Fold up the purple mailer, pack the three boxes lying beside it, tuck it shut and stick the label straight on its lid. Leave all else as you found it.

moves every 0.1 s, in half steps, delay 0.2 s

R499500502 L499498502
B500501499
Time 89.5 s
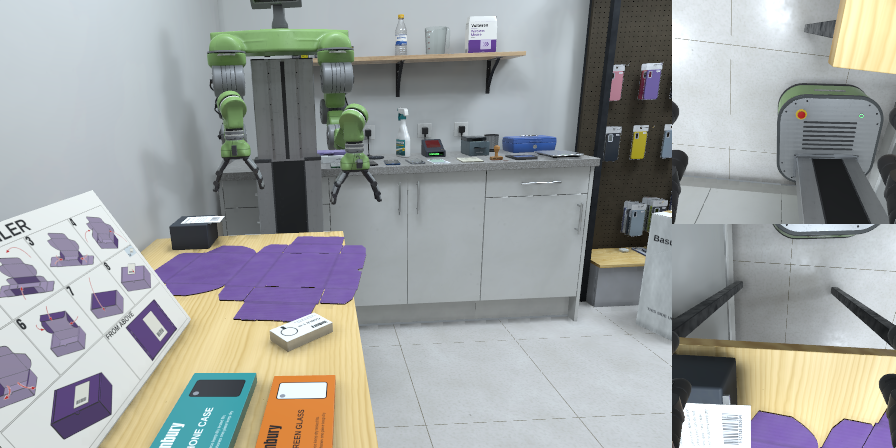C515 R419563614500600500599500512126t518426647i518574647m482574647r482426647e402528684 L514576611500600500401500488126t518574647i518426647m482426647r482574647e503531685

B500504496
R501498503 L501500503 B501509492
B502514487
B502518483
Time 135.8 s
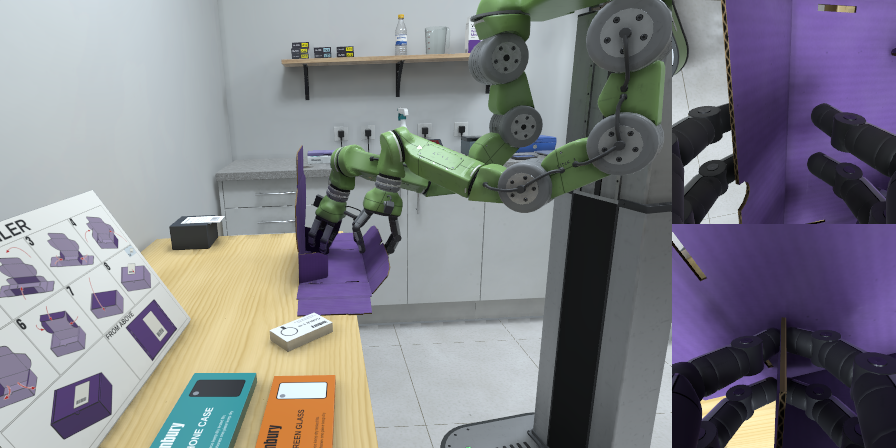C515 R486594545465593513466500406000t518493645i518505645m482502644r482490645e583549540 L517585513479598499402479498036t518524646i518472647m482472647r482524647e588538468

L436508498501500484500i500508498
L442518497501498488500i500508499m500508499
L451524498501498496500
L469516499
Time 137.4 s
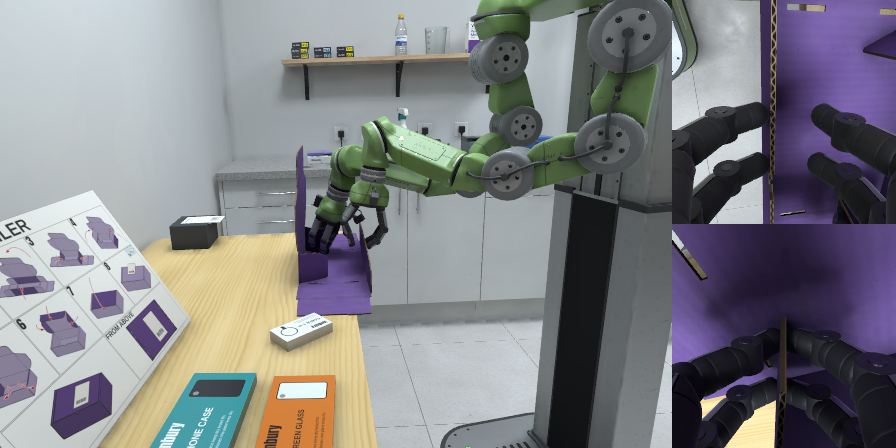C515 R486594545465593513466500406000t518493645i518505645m482502644r482490645e583549540 L515580513481598500402481498027t518524646i518481646m482482645r482524647e587536468

R502510497500496493500 L521484468509474497500t500489500i500509500r500488500
R499500497 L527498470515468496500t500490500i500505500m500498501r500493500
R498494496 L526502472515466496500t500495500i500505500r500495500
R498494496 L526504472515466496500t500497499i500506498m500506499r500494498
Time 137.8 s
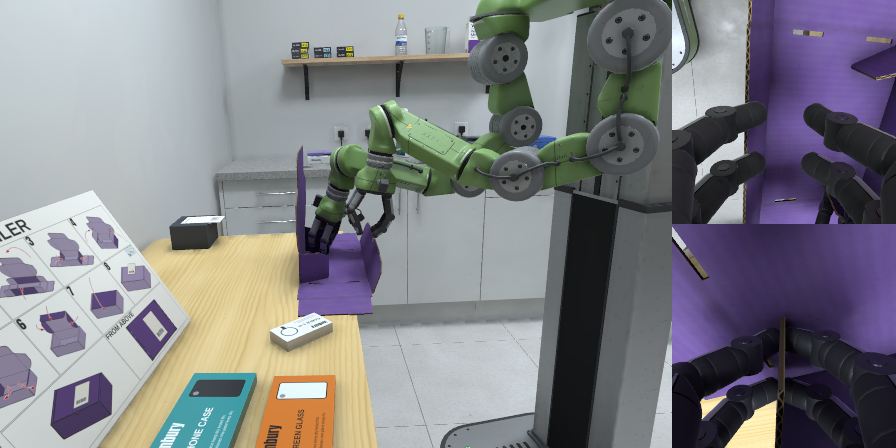C515 R486594545466593513466501406000t518493645i518505645m482502644r482491645e583549540 L518572506481598503403482484015t518515646i518484646m482479646r482516647e591536463

Rm500459465 L526504472515466496500t500487493i500522490m500524491r500478490
L526504472513468494500t500500501i500501500m500504500r500499500
R503500499 L524506471513468494500t500503502i500495503m500500502
R506508499 L522508471513468494500t500503501i500497502m500497502r500505502
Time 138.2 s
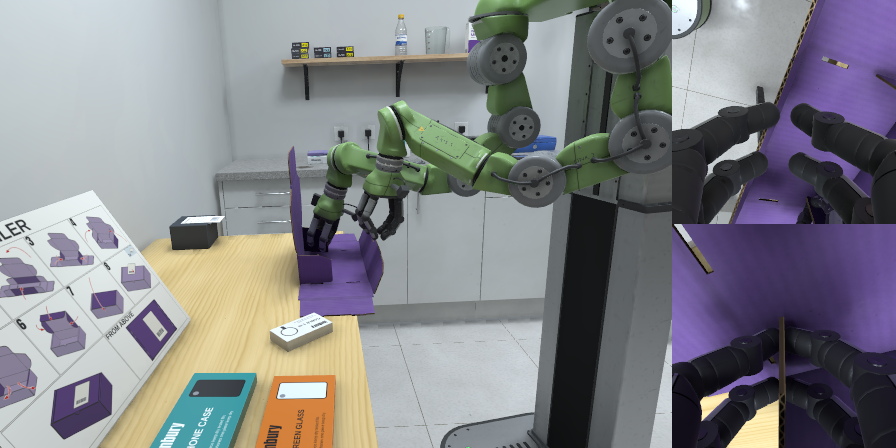C515 R485593545467594512467501405000t518493645i518505645m482504645r482492645e582548540 L523573501482598509409487462000t518509645i518493644m482486644r482507644e596537458

R507518500 L519508472514468493500t500502501i500496502m500500502r500504502
R510526499 L519510472514468493500m500501501
R512532501 L518512473513468492500i500498501
R510530499 L515514474513468492500i500499500m500501500
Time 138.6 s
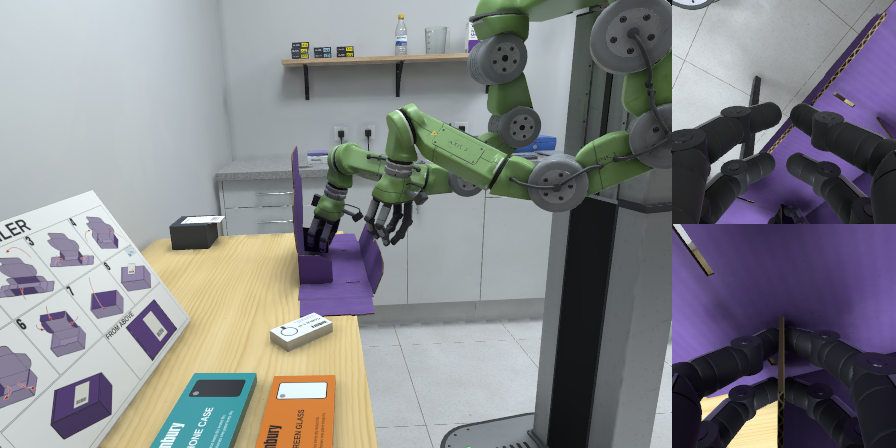C515 R486594545466593513467501405000t518493645i518505645m482503644r482492645e583549540 L528575495484597516422498437006t518512646i518490646m482487646r482511646e604539452

L513516473514468490500
L512516472514468490500
L511516473512468489500
L511518473512468489500
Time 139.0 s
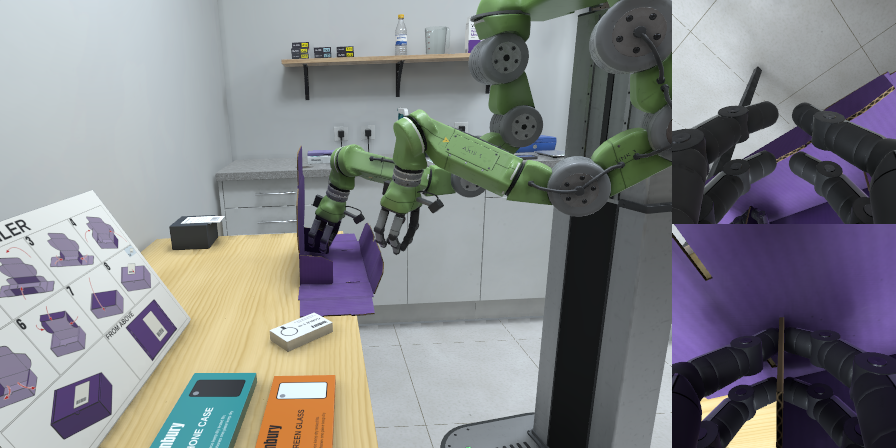C515 R486594545465593513467501406000t518493645i518505645m482503644r482492645e583549540 L531577490485597522437508423008t518512647i518488647m482488647r482512647e608539449

L508518474512468489500
L506520473512468489500
L506520473512470489500
L506522473511470488500
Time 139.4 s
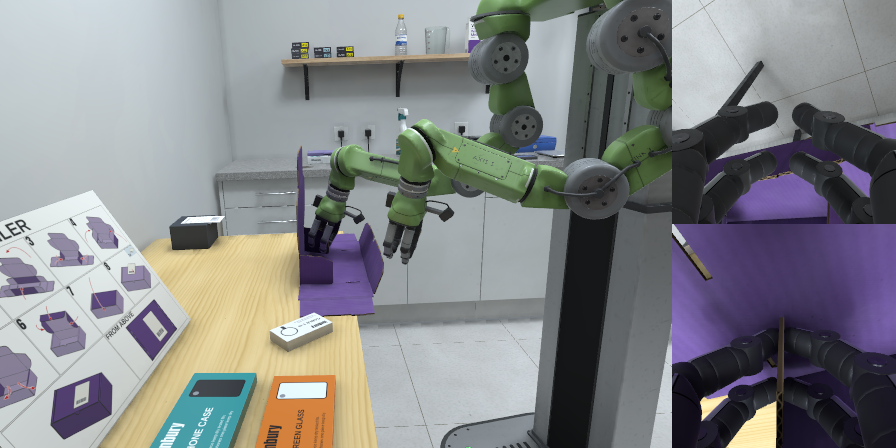C515 R486594545465593513467501406000t518493645i518505645m482503644r482492645e583549540 L533581483487595528462522410008t518512647i518488647m482488647r482512647e614540445

L503524473512468486500
L503526473512468486500
L502524475511472488500
L500514486507482493500
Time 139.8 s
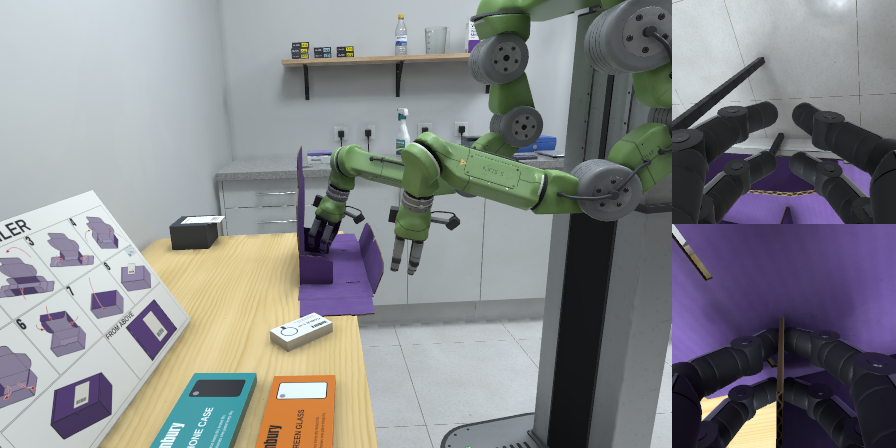C515 R486594545465593513467501406000t518493645i518505645m482503644r482492645e583549540 L535586477489593534487533407008t518512647i518488647m482488647r482512647e617540444

hold
hold
L500500500
hold
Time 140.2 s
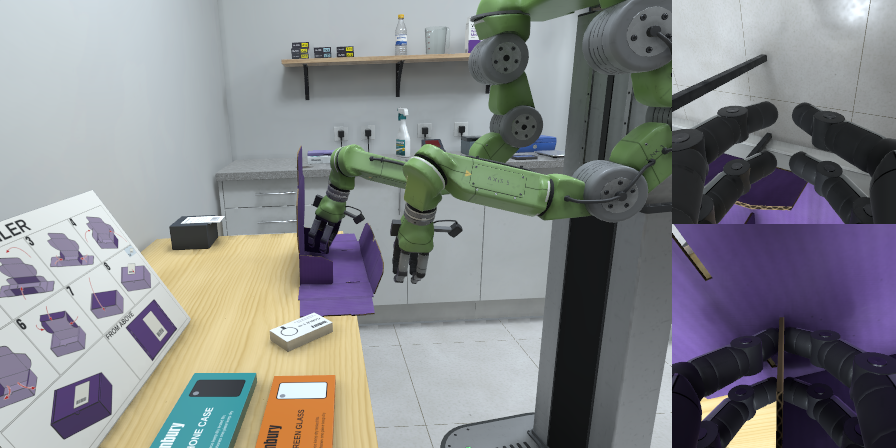C515 R486594545465593513467501406000t518493645i518505645m482503644r482492645e583549540 L535589475489592537498537407008t518512647i518488647m482488647r482512647e617541444

L496516507
L489546517500496500500
L470544509504496498500
L444512487512500501500
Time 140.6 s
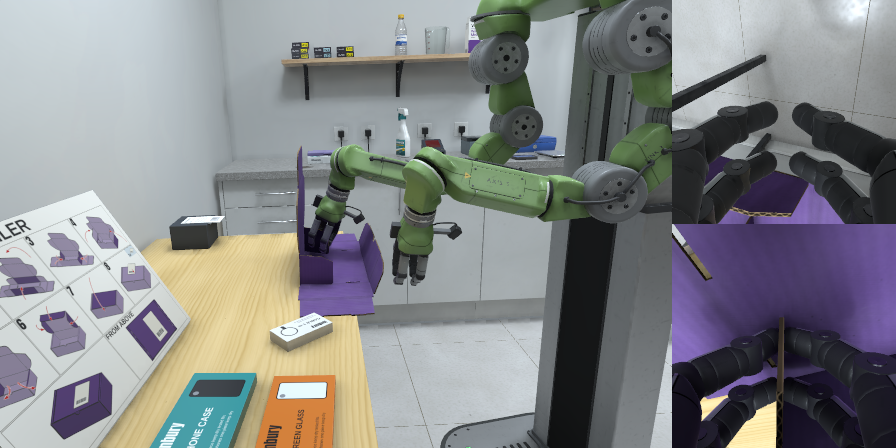C515 R486594545465593513467501406000t518493645i518505645m482503644r482492645e583549540 L534593476489592537499537407008t518512647i518488647m482488647r482512647e617542444

L427490480518502502500
R510530499 L429490491521502502500
L437492508521500502500
L447490522518500502500
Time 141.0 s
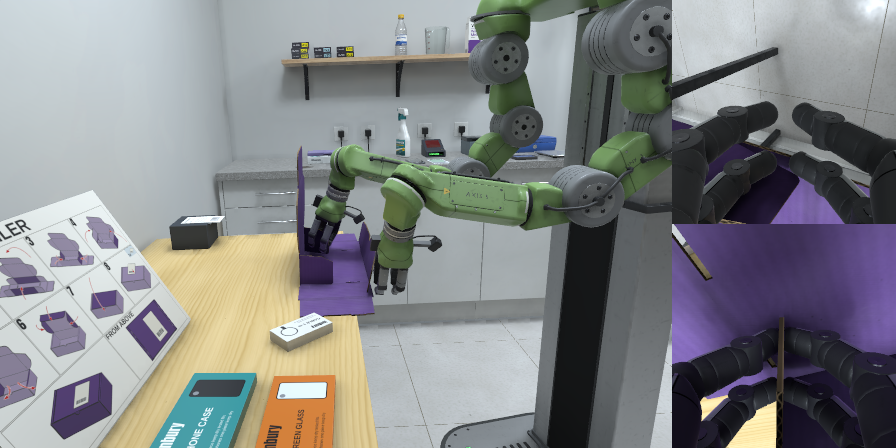C515 R486594545465593513467501406000t518493645i518505645m482503644r482492645e583549540 L521594474489587548498548412008t518512647i518488647m482488647r482512647e604542444

L457492536512500501500
L464498550507500500500
L469504554m500498500
L470506545499500497500
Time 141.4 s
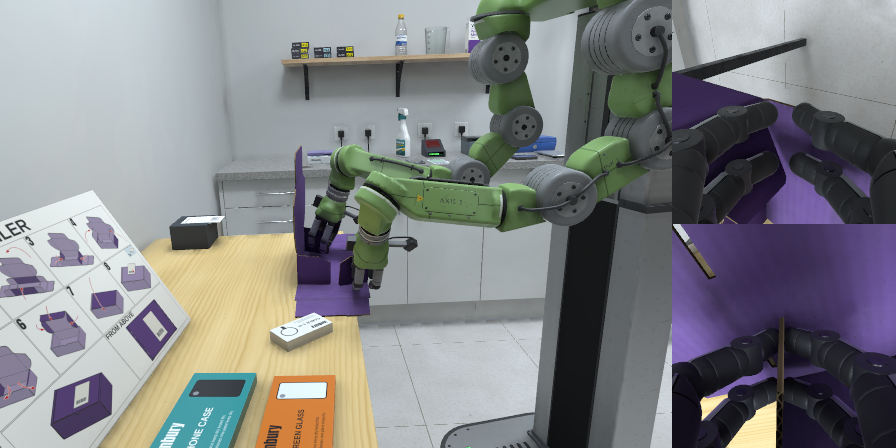C515 R486594545465593513467501406000t518493645i518505645m482503644r482492645e583549540 L511592482490582556498556417008t518512647i518488647m482489646r482512647e594541444

L472506542493498496500
L474506545486498493500i500494502
L484504545478498493500i500494502m500501500
L498500539472498496500
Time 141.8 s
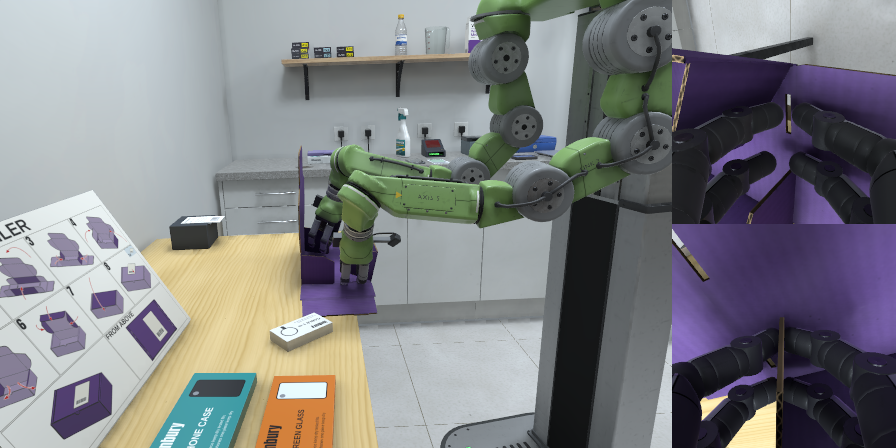C515 R486594545465593513467501406000t518493645i518505645m482503644r482492645e583549540 L505594491492585553500553415006t518512647i518490646m482487646r482512647e586539448

L505498535467498495500i500496501
L507498533465498496500
L513500535468498498500
L525504538472498498500
